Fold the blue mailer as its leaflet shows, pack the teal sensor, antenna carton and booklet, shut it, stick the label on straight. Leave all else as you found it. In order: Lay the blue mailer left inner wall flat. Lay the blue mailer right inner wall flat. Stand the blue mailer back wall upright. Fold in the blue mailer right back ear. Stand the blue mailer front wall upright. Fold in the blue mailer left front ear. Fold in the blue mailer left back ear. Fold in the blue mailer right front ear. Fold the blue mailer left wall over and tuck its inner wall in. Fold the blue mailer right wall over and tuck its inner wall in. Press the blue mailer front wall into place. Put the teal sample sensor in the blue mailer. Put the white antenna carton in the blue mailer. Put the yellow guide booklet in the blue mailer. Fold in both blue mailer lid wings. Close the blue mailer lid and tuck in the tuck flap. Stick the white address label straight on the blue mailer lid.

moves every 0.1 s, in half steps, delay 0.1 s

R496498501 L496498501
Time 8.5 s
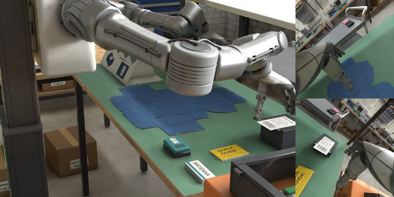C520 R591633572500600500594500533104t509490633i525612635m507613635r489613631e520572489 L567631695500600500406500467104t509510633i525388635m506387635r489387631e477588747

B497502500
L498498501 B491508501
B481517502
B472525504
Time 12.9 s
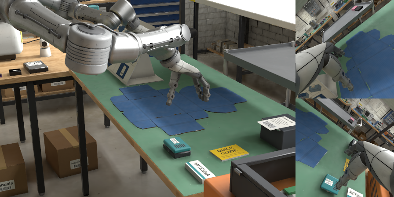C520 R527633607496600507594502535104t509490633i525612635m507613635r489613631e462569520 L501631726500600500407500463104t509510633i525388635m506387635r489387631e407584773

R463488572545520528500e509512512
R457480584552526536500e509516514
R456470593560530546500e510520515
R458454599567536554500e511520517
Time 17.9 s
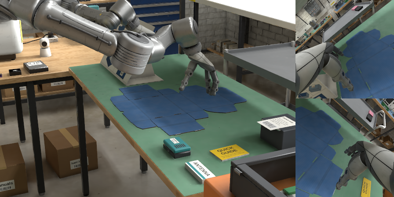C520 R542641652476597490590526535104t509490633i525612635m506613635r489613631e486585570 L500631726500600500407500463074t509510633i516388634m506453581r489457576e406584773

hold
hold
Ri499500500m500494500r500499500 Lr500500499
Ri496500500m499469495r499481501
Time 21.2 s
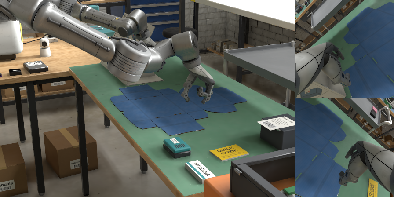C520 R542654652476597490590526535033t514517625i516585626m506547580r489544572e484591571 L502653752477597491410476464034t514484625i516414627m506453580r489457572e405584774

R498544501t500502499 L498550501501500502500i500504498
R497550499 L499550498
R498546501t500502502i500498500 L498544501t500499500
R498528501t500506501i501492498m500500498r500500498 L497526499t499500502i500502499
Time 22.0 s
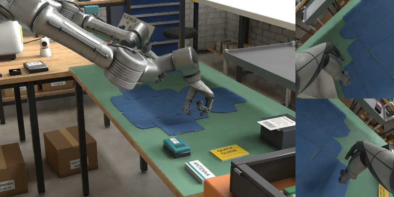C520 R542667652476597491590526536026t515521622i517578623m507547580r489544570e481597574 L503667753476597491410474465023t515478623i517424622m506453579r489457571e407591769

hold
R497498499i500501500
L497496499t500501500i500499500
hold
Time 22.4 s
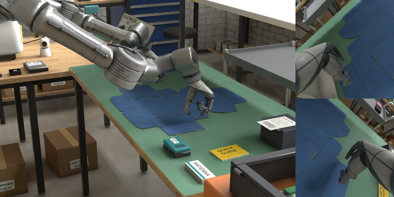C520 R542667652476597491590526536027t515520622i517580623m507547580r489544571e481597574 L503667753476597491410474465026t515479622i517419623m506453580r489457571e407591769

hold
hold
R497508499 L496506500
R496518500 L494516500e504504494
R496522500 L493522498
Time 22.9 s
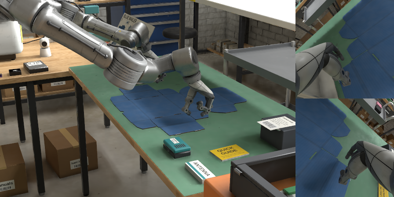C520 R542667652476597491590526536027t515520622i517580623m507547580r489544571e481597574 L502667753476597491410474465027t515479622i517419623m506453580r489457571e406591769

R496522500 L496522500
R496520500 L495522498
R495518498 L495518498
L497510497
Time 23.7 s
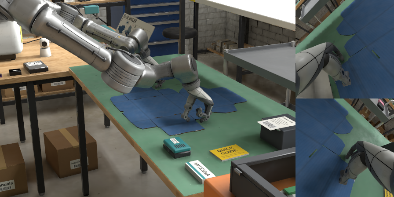C520 R542673652476597491590525536026t515520622i517579622m507547580r489544571e479600576 L502673752476597491410474465027t515479622i517420623m506453580r489457571e406593767

R493500498e504494505 L496500500
R490500495i499503502 L490500497i500499501
R485502493 L485500495
R477504489 L478500491
R463504486 L465500485
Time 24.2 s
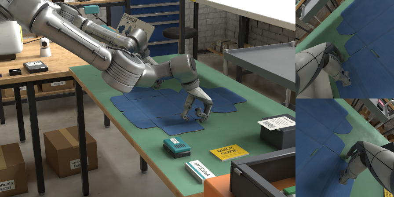C520 R540673651477597491590525536027t515520622i516581623m507547580r489544571e479600574 L500673752476597491410474464027t515479622i517420623m506453580r489457571e404594769

R451504482 L452500481
R442504477 L443500479
R439504474 L440502477
R437504474 L440502477e464504518
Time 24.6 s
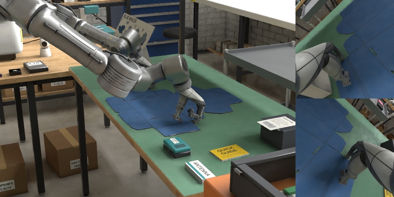C520 R533673648477597491590524536028t515520622i516582624m507547580r489544571e476601567 L492673749476597491410475464027t515479622i517419624m506453580r489457571e398595772

R440504476i500499501 L440502477e466502517
R440504477 L442500477i499500500e465502515
R440504477 L443500479e464504513
R440504476 L442502477e466504513
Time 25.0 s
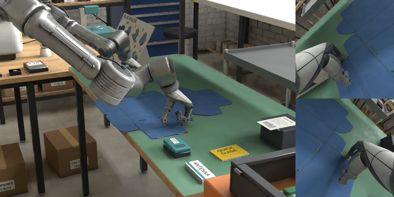C520 R520673643477597491590524536027t515521622i516581624m507547580r489544571e471604557 L479673744477597491410475464027t515479622i516419624m506453580r489457571e388596776

R440504476 L440502477
R435504475e482504468 L438500476
R434504473i500499500 L436500477i500501500
R450504480 L452500481
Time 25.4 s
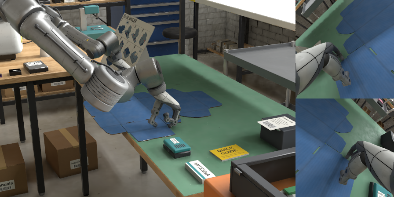C520 R508673639477597491590524536027t515520622i516581624m507547580r489544571e466605549 L468673739477597491410475464027t515479622i516419624m506453580r489457571e380597779

R472500487 L472496489
R495490498 L497486499
R508474504 L510474503
R508452504 L508454504
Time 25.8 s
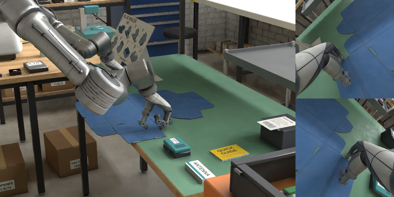C520 R503673637476597491590525535027t515520622i517580624m507547580r489544571e465605547 L463672737476597491410474464027t515479622i517419624m506453580r489457571e378597779

R497436499 L497436499
R485422495 L485420495
R478420491e518462485 L478420491e498456522
R482446492 L483446494
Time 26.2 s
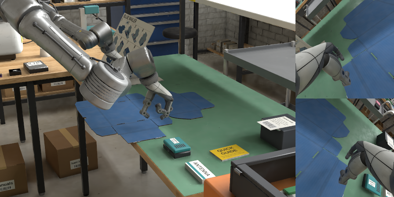C520 R503661637476597491590525535027t515520622i517580624m507547580r489544571e468600546 L463660738476597491410474464027t515479622i517420624m506453580r489457571e378591782

R492478496 L492478496
hold
hold
hold
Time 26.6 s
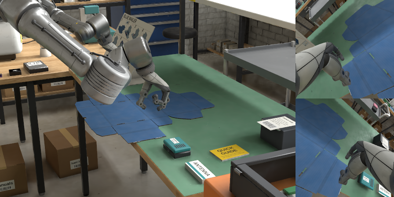C520 R501654636476597491590525536027t515520622i517580624m507547580r489544571e469596544 L461654737476597491410474464027t515479622i517420624m506453580r489457571e378587784

hold
hold
hold
hold
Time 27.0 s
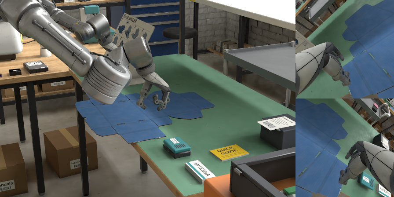C520 R501654636476597491590526536027t515520622i517580624m507547580r489544571e469596544 L461654737476597491410474465027t515479622i517420624m506453580r489457571e378587784

Lt500497501i500496501m500500501
L497498499t502483504i500481504m500501516r500501507
Lt507453502i503454500m498469549r498491536
Lt512431487i508439487m497412548r495446557
Lt513435477i510451482m499389516r492399535
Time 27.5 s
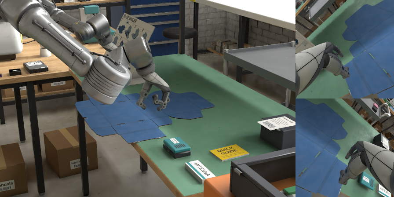C520 R501654636476597491590526536027t515520622i517580624m507547580r489544571e469596544 L461654737476597491410474465023t521438626i519375625m504424630r487448609e378587784

Lt509458476i509475485m501416486r493397497
Lt503485489i506490491r497436475
Lt502493493i503494493m500489490
Lt501496496m500493492r500494494
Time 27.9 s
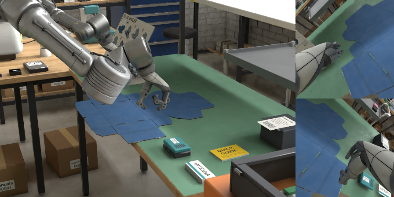C520 R501654636476597491590526536027t515520622i517580624m507547580r489544571e469596544 L461654737476597491410474465038t529399605i528349609m505341617r481346608e378587784

Rt500503501i500504501m500500501 Lm500494494
Rt502517504i500518505m499499516r500499507
Rt508547501i503544501m498531549r498507534
Rt513570487i506559488m497588548r495550557
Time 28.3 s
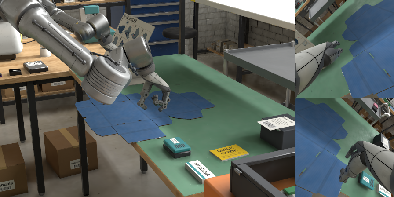C520 R501654636476597491590526536020t517537627i516600629m506548601r490542582e469596544 L461654737476597491410474465039t530395601i529345604m505334610r481343605e378587784

Rt513565477i510549482m499611516r487605531
Rt509542476i509526484m500584485r493599504
Ri506510492m501536480r499565476
Rt502507492i503508492m501511490r503518487
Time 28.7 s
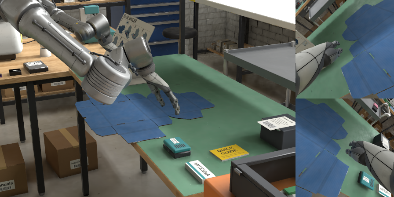C520 R501654636476597491590526536035t530602604i527649611m504658617r480648613e469596544 L461654737476597491410474465039t530395601i529345604m505334610r481343605e378587784

Ri502506494m500506494r501508492
R505502492502490499500m500505495 L490506480500504496500
R519512478507470495500 L477516445503510486500
R534520466512454491500m500502498 L467526418506514481500
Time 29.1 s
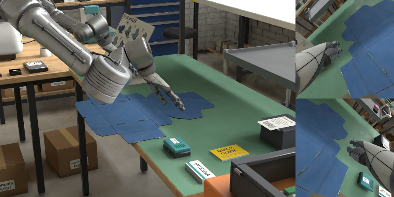C520 R503655634478597490586524544039t530604601i529655605m505665611r481656605e469595541 L460655732479598492408478467039t530395601i529345604m505334610r481343605e377590783

R540524464515446490500 L466530408507516478500
R545524466515444490500 L468532409507516478500
R551524470515442490500 L469532411507516478500e487564460
R555524477515442490500 L470532413507518478500e489560459
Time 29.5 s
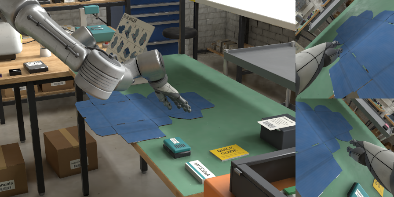C520 R511660628486599492567515573040t530604601i529655605m505666610r481656605e467589535 L455661716492600498403492476039t530395601i529345604m505334610r481343605e374601778

R559524480515442490500 L470532413506518476500e488560456
R560524484515444490500 L472532414505516479500
R564520489515446490500 L473532416505516479500
R565520497515446488500 L475532417505516479500
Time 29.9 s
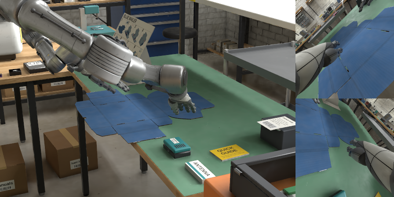C520 R526666625496600500527502596040t530604601i529655605m505666610r481656605e475578537 L449668697510599504401510489039t530395601i529345604m505334610r481343605e371616766

R564518506515444488500 L475532417505516479500
R562518511514444491500 L477530417505518479500e496542450
R559516516514444491500 L479530416507518478500e499538451
R549514518512452491500 L483526425506516481500e500532455
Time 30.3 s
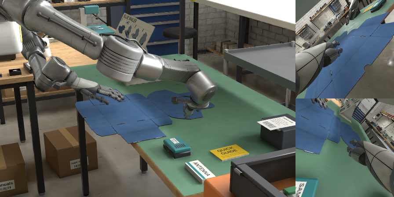C520 R538670626501600508493492599040t530604601i529655605m505666610r481656605e479583548 L446673681524597506403524500039t530395601i529345604m505334610r481343605e369624758

R536510516509464495500 L485520444503512486500e499524464
R521506511505478496500 L490512467501506491500e501514480
L494506485
R499498503
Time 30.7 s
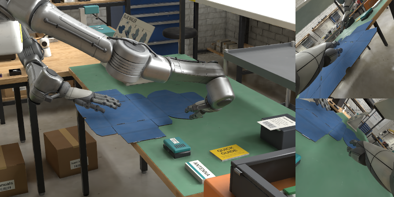C520 R545672629502599516470485594040t530604601i529655605m505666610r481656605e483589566 L445677671533594507406532508039t530395601i529345604m505334610r481343605e369630750

R497496499497500499500
L498498501
hold
hold
L499498503
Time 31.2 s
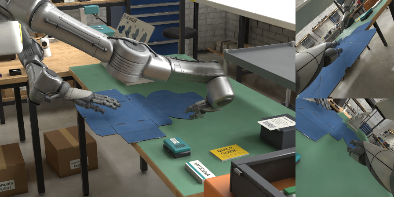C520 R545672629502599515470487594040t530604601i529655605m505666610r481656605e484589567 L445677671533594507406532508039t530395601i529345604m505334610r481343605e369630750

hold
L499500503
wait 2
R495518504 L503516501
R496536506 L505532502
R496540508 L507538502
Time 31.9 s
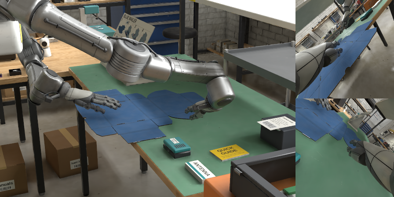C520 R545675630502599515470486594040t530604601i529655605m505666610r481656605e483591570 L445680671533594507406532508039t530395601i529345604m505334610r481343605e368630749

R498530507 L505530502499502498500
R495518504 L503518501e506498500
R494506502 L498512501500500500500e508498499
R496500506
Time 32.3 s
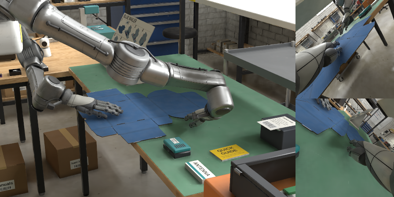C520 R545681631502599515470486594040t530604601i529655605m505666610r481656605e483593575 L447685671534594506406533508036t531392597i529345604m505334610r481343605e369630749

R492498518 Lt499504504
R480498548 Lt499504505
R466496581 Lt499505506
R458496599e501506519
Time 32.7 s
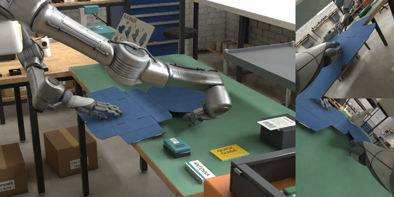C520 R543681635502599515470487594040t530604601i529655605m505666610r481656605e483594575 L446685671534594506406533508037t531393597i529345604m505334610r481343605e369630749

R459496601e502504529 Lt498506507
R470496573e502504527 L498494501499500503500
R481496541 L496488500498500507500
R491496516 L495472498498500511500
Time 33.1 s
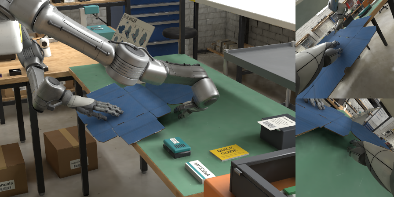C520 R536681654502599514470487594040t530604601i529655605m505666610r481656605e483595579 L447685671533594506406533508040t530396602i529345604m505334609r481343605e369630749

L501458497495500515500t500500501m500501501
L536452499493500522500t501498497e553482510
L569456502495500526500t501497496e587472504
R498498501501500502500 L572464499494500524500e587472499
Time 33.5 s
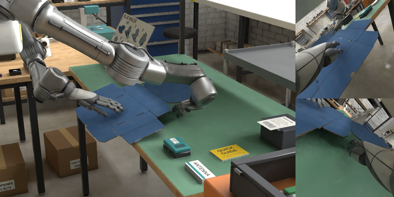C520 R535681656502599515470487594040t530604601i529655605m505666610r481656605e483595579 L448679671523597503403523507042t530399604i529345604m505335610r481343605e373628750

R500498500499498503500 L552476497494500519500t501494494
R498494501498498505500 L523498500
R496490501498496505500 L504518500t500500501
R496490501498496507500 L496540501
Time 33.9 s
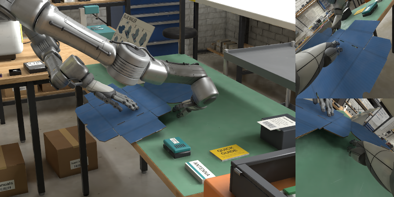C520 R535681656499599514469487594040t530604601i529655605m505666610r481656605e483595582 L460675671509600499401509506037t531393598i529345604m505334610r481343605e385624750

R498492501498496507500 L498550501
R498494501498498505500 L498540501e493506494
L498524501500500500500m501504505r501501502e501500497
L496516501i500501501m501505506r501502502
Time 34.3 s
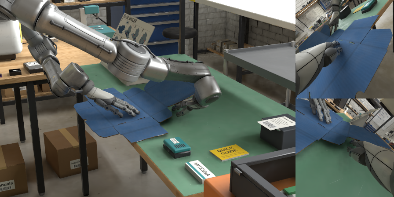C520 R535680656495599512467487594039t530604601i529654606m505666610r481656605e484594585 L460682671512599499401512506038t531392598i529345604m504331606r480342604e383626749

Ri500501498 Lm502506507r501501501
Ri500502498 Lt499503503i500501502m502506508
Lt499504505i500501502m502507508r501503503
R497492503 Lt498506507m502508509
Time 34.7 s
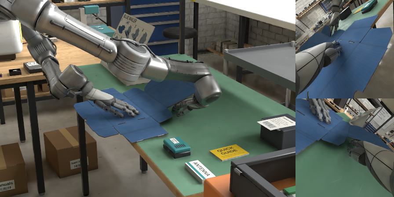C520 R535680656495599512467487594039t530604601i529654605m505666610r481656605e484594585 L460682671514599499401514506038t531392596i529345604m504331606r481342603e383626749

R492478512500498500500i500501498 Lt499505506m502509510
R484462519500494500500i500502497 Lt498507508r501502503
R481452513500488500500 Lt498505507m503509510r501502503
R481452505501482502500i499503497 Li500500499r501502502
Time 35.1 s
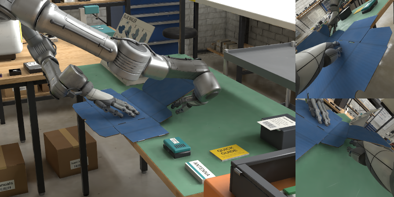C520 R534677658496599512466488593039t530604601i529654606m505666610r481656605e484593584 L460682671514599499401514506038t531393597i529345605m503332608r481344605e382626749

R480454499501474502500 Li500500499m505509509
R477458500501468502500i500502497 Lt498507508i500499499m505509509
R471470498501466502500i501501498e509480518 Lt498508509m506508509
R462486495501468502500i502501498 Lt498508510m505508509r500499499
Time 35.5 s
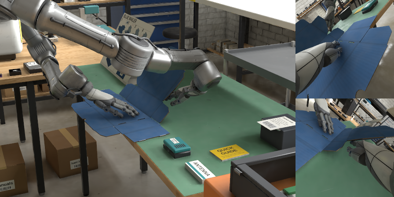C520 R530668658493599511448488584039t530604601i527654606m505666610r481656605e487588583 L460682671514599499401514506037t531393598i529345604m503335610r482345607e382626749

R459500492500472500500i503502497 Lt498507508m505508508
R458508490497478499500i504502497 Lt498508509m505507507r499498498
R461506487494486496500i505502498
R464502484491494493500i506501499 Lt498509510m506506507
